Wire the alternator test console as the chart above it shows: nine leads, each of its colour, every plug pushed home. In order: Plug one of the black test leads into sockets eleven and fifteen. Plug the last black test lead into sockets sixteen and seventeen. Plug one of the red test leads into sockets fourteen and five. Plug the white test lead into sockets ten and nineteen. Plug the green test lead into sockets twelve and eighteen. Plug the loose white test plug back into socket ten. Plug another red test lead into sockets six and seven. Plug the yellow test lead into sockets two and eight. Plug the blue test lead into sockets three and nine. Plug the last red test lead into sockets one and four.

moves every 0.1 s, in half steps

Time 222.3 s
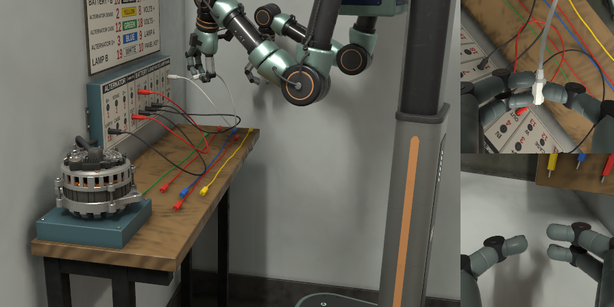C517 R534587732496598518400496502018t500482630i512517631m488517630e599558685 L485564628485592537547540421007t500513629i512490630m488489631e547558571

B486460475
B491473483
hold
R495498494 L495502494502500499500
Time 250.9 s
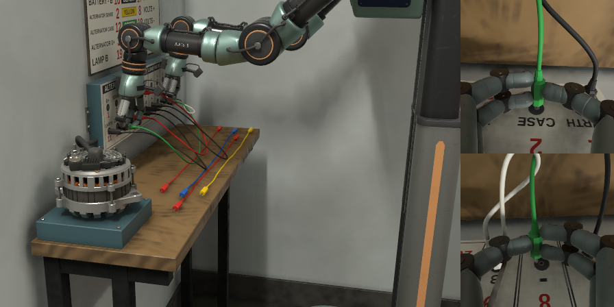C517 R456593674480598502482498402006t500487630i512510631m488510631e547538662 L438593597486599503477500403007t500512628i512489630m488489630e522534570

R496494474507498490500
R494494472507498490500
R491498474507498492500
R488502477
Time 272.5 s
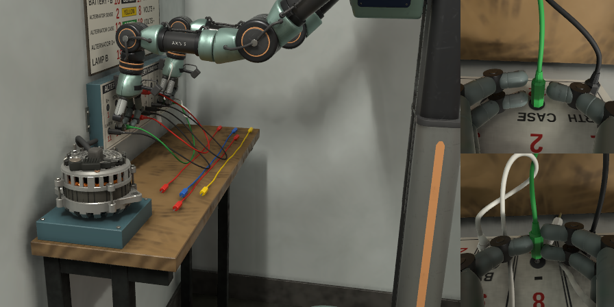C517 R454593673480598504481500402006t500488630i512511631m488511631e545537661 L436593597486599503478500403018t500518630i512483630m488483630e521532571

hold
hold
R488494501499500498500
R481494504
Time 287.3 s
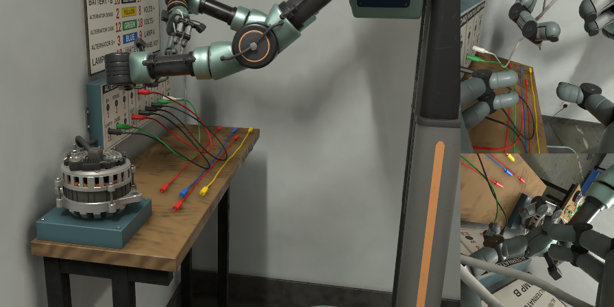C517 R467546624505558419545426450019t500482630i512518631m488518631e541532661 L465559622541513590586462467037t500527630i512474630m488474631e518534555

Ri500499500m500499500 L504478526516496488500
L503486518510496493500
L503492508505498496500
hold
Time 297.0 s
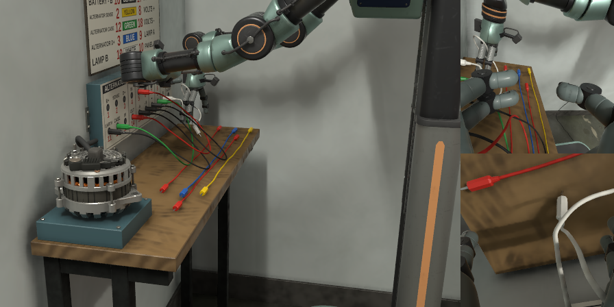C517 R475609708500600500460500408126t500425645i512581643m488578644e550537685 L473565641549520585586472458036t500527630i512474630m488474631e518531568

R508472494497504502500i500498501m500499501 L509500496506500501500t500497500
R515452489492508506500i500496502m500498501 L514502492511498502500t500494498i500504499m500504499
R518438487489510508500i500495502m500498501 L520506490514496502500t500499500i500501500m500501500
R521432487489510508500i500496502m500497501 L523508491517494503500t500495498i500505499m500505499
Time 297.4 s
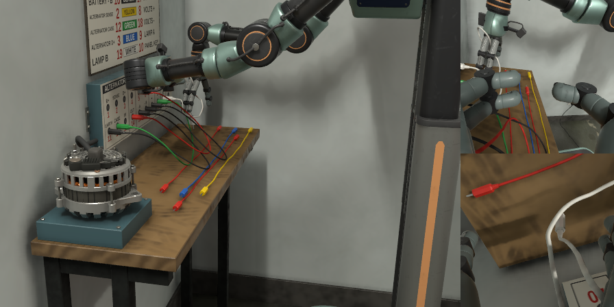C517 R477599706496600494456493411126t500425645i512577645m488576645e555541686 L476566640547514587587476457030t500523629i512476630m488476630e521534567

R519430486489510508500i500496502m500498501 L525510490521494502500t500501500i500501500m500501500
R518432484486512508500i500497502m500498501 L525510487525494504500t500497499i500504499m500504499
R519436481485512506500m500499501 L525510487525494504500t500502501i500499501m500499501
R520438476484512505500m500499501 L526512488522494504500t500502501
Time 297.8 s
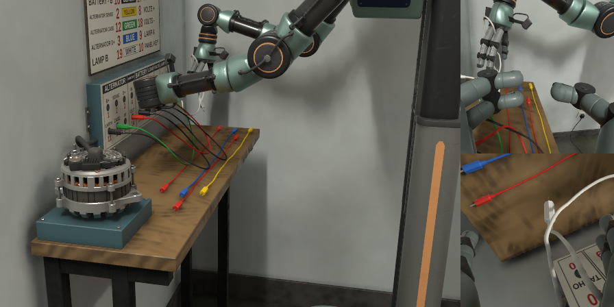C517 R480586703489598486449482416126t500425645i512574647m488574647e562544689 L480568638543500590589486458027t500522629i512478630m488479630e527540564

R522440469482512503500 L528512487524494502500
R522442462480514503500 L528512487525494504500
R523448451476516500500 L525512487522494504500
R525456442474516499500 L522508489520494503500
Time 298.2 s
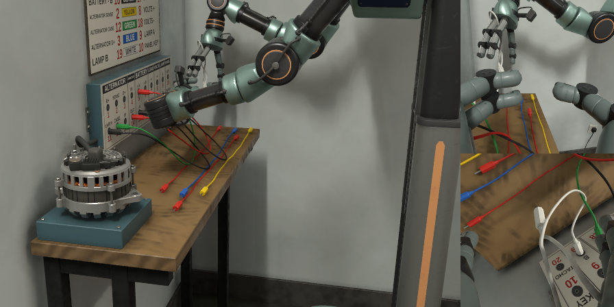C517 R485574694485595472441469426126t500425645i512573647m488573647e566545692 L485571636539486591592495460030t500524629i512477631m488478631e531544563

R523464436475516496500 L520506490517496503500
R524470431474516494500 L517504493514498502500
R523474429472516493500 L512504493511498502500
R521476427472514493500 L509502496508498501500
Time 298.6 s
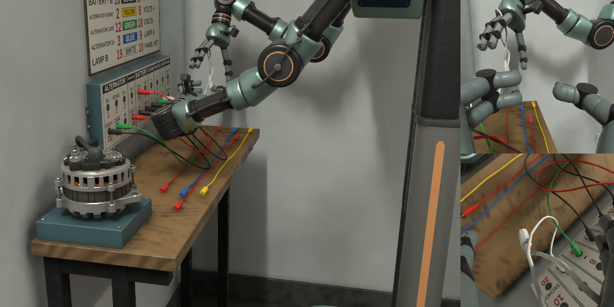C517 R489568679485589457431459440126t500425645i512573647m488573647e569548690 L488572634537478590593500462030t500524629i512477631m488478631e532545562

R519476427472516493500i500501500
R518480430474516492500m500501500
R516482434476514490500
R512486442480512493500
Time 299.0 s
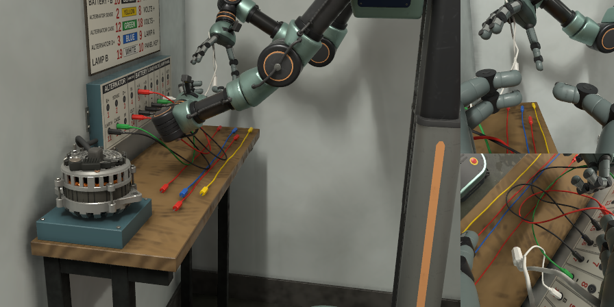C517 R493564665485581444423455456126t500425645i512574647m488574647e572551685 L488573634537477590593500462030t500524629i512477631m488478631e532545562

R510488446481512491500
R508488447481510491500
R507490445481510491500m500500499
R507490445483512490500m500499499
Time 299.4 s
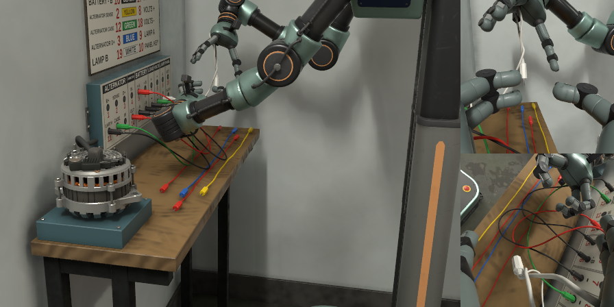C517 R494563654485574435417455468126t500425645i512574647m488574647e573553679 L488573634537477590593500462030t500524629i512477631m488478631e532544562

R506490444483512490500
R506492444483512490500
R506494446483510490500m500501500
R506492446483510490500
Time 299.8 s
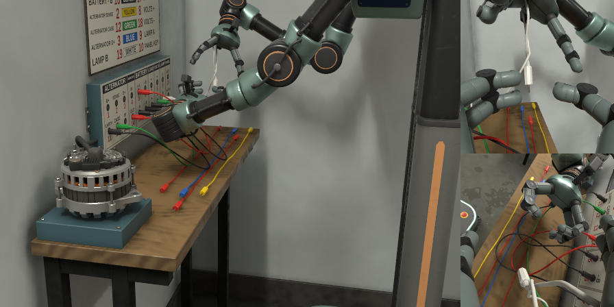C517 R495561642484567427411458481126t500425645i512574647m488574646e575555670 L488572634537477590593500462030t500524629i512477631m488478631e532544562

R506492446483512490500
R506492446483512490500
R504494455486510491500
R504496465488506494500
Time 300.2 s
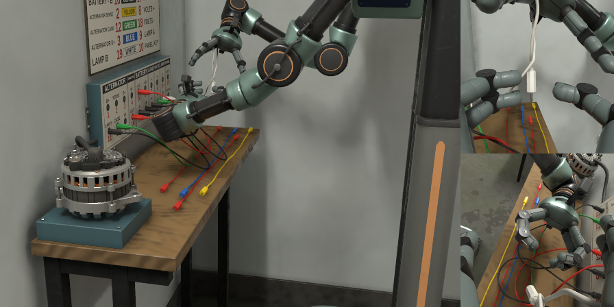C517 R495560632483560422407463492126t500425645i512574647m488574646e577556661 L488572634537477590593500462030t500524629i512477631m488478631e532544562

R504496482
hold
hold
hold
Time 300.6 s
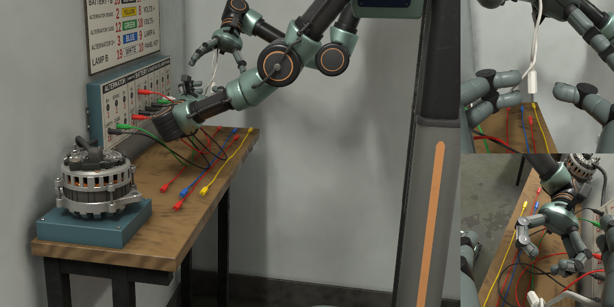C517 R495559630483558421407463493126t500425645i512574647m488574646e577556659 L488573634537477590593500462030t500524629i512477631m488478631e532544562

hold
hold
Rm500500501
hold
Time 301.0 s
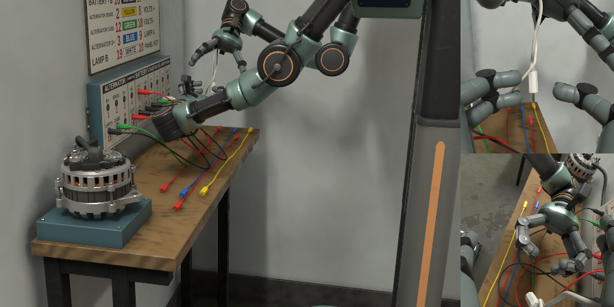C517 R495559630483558421407463493126t500425645i512574647m488575647e577556659 L488572634537477590593500462030t500524629i512477631m488478631e532544562

L504498499497498500500t500498500i500501500m500501500
Rm500499500 L506498495491494501500t500493498i500505498m500505498
Rm500499500 L508498494484490505500t500498500i500501500m500501500
L509498491478486506500t500494498i500505498m500505498
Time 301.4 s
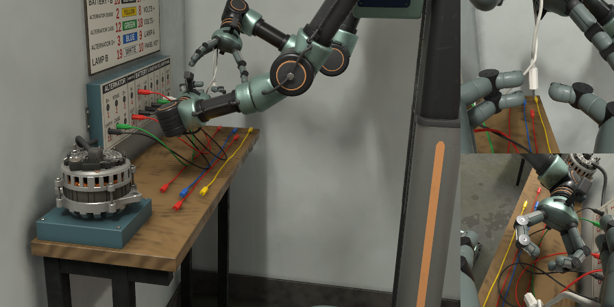C517 R495560630483558421407463493126t500425645i512574647m488574647e577556659 L488573634533486593594499467023t500520628i512480630m488480630e539549560

L509496491475484506500t500500501i500501501m500501501
L509496491472482506500t500498499i500503499m500503499
L510496493472480506500t500502501i500500501m500499501
Rm500500499 L510498493473482507500t500502501
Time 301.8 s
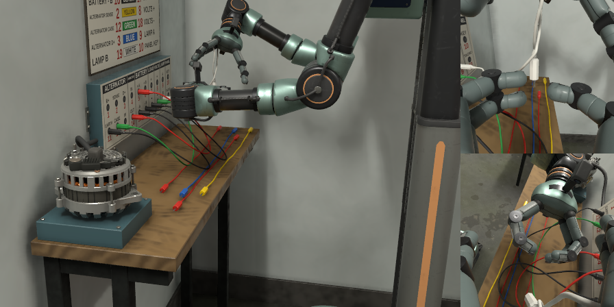C517 R495560630483558421407463493126t500425645i512574647m488573647e577556659 L490573632520507598598498480020t500519629i512482630m488482630e553555557

L510498493473482507500i500499501
L509498491471482508500
L509498491473482507500
Rm500501500 L508496494476484505500
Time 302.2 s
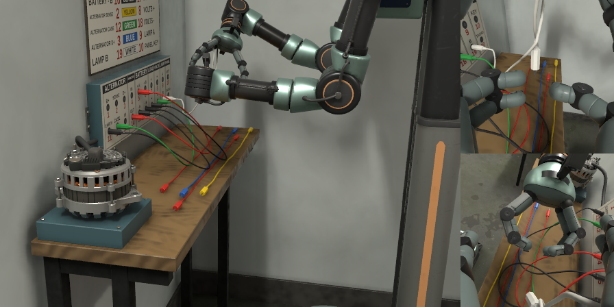C517 R495559630483558421407463493126t500425645i512574647m488573646e577556659 L491574630507527596600500493022t500520629i512481631m488481630e563558556

Ri500499499 L506498495481488504500
Rm500501500 L503498498487492502500
L502498499492496503500
Ri500501500
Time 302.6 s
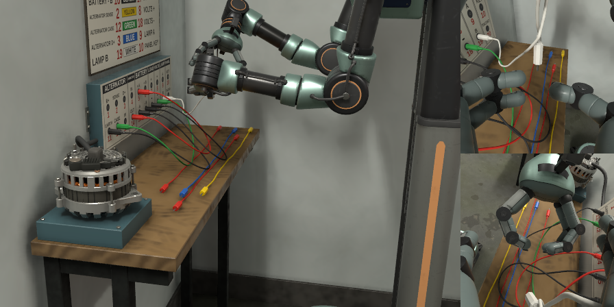C517 R495560630483558421407463493126t500425645i512573646m488575646e577556659 L491574630501535594600502498022t500520629i512481631m488481630e568558558

L503498498500500500500
R502498499i500501500
hold
Rm500499501 L501498502
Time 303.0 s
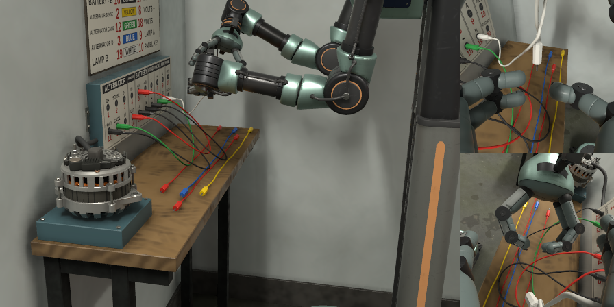C517 R495560630483558421407463493126t500425645i512574646m488575646e577556659 L491574630501535594600502498022t500520629i512481631m488481630e568558558

R499498498 L498498501 B499500500
R494498499 L496498501 B497499500
R491498501 L492498499 B495499500
R488498501 L490498500 B493499500
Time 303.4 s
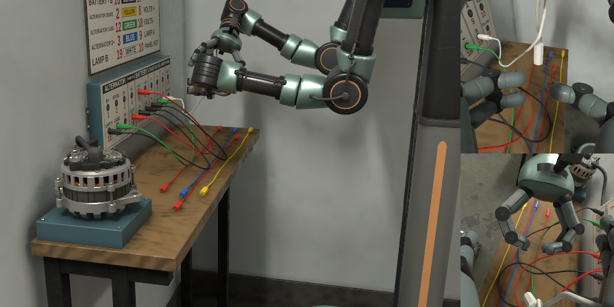C517 R495560630483558421407463493126t500425645i512574646m488574647e577555659 L491574630501535594600502498022t500520629i512481631m488481630e568558558

R486498501 L486498501 B491499500
R482498499 L480498500 B489498500
R480496500500502500500 L478498501 B488498500
R476496500 L476498500 B487497500
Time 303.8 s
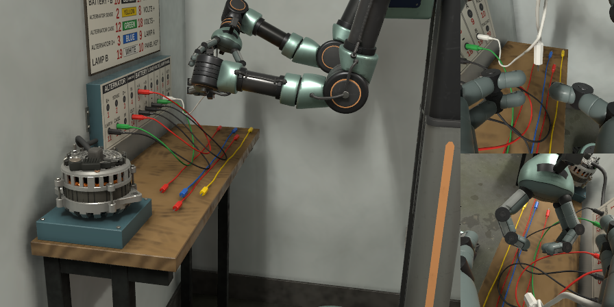C517 R495559630482558421407464494126t500425645i512574646m488574647e578554660 L491574630501535594600502498022t500520629i512481631m488481630e568558558

R476498500 L476498500 B486497500
R471498501m500500499 L471498501 B485497500
R471498501 L471498501 B485498500
R470498500 L470498500 B484497500
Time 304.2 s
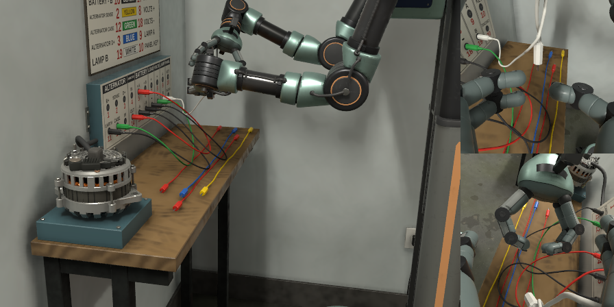C517 R495560630482558421407464494126t500425645i512574646m488573646e579552660 L491574630501535594600502498022t500520629i512481631m488481630e568556557

R467498499 L467498499 B483497500
R468498501 L468498501 B483497500
R472496503 L471496501 B484497500
R470498502i500499501 L468498501 B483497500
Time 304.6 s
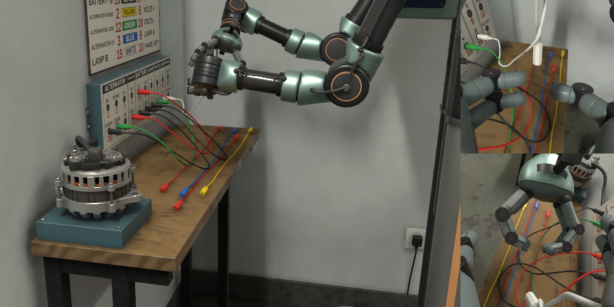C517 R495560630483558421407464494126t500425645i512574646m488574646e580549661 L491574630501535594600502498022t500520629i512481631m488481630e568554557

R471498501m500501500 L471498501 B484497500
R471498501 L471498501 B485497500
R474498499 L474496499 B486497500
R474498502m500500501 L476498500 B487498500
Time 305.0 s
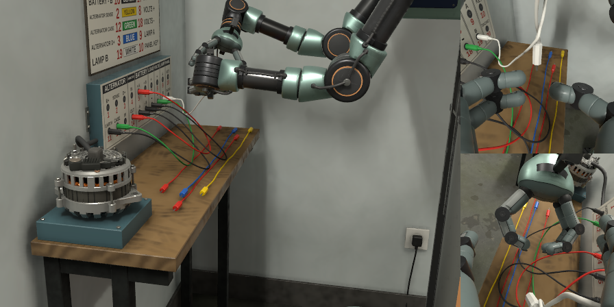C517 R495560630482558421407464494126t500425645i512574647m488575646e581546662 L491574630501535594600502498022t500520629i512481631m488481630e568551557

R478498501 L477498499 B488498500
R483498500 L480498500 B490498501
R484498499m500499500 L484498499 B491498501
R487498499i500501499m500499500 L488498501 B493499500
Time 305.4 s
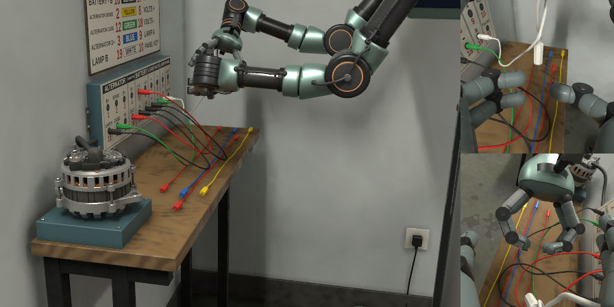C517 R495560630482558421407464494126t500425645i512573647m488574647e582543663 L491574629501535594600502498022t500520629i512481631m488481630e568549557

R490498500m500499500 L491498501 B494499499
R496496501 L496498501 B496499500
L497498500
hold
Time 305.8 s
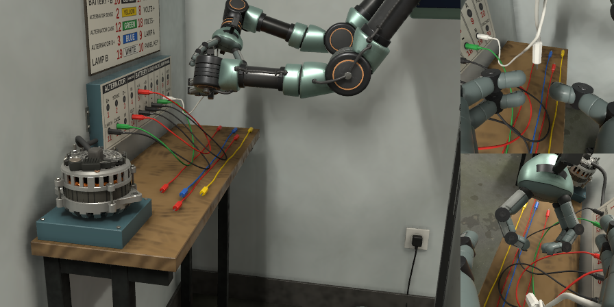C517 R496559630482558421407463494126t500425645i512574646m488573647e583542663 L491574630501535594600502498022t500520629i512481631m488481630e568548557

R502500499
hold
hold
hold
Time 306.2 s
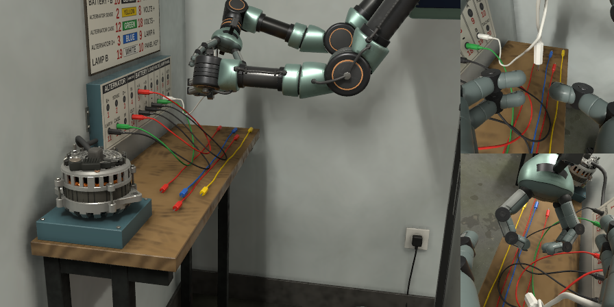C517 R495560630482558421407464494126t500425645i512574646m488573647e583542663 L491574630501535594600502498022t500520629i512481631m488481630e568548557

Rm500501499
Ri500500501 L503502508
L502508523503500500500
Ri500499500 L503512535506500501500
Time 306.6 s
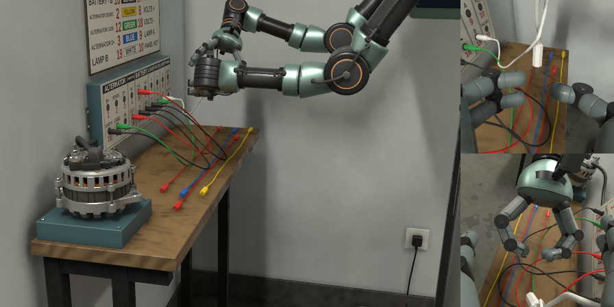C517 R495560630482558421407464494126t500425645i512575647m488574646e583542663 L491575633501534594600502498022t500520629i512481631m488481630e568548558

L505514538506500501500
L505514538506500501500
L504514536504500499500
L503514535504500499500
